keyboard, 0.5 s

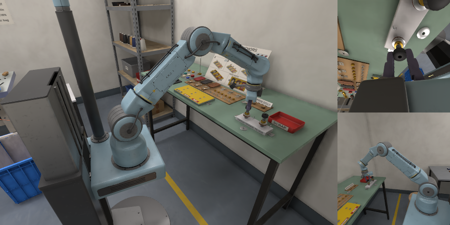R 386 448 792, 0 100 0, -38 0 -92, 24. Base. Camera 1386, -2 52 86, 100 3 0

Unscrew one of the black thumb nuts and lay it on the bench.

> a13 f1 s3 q62 x10
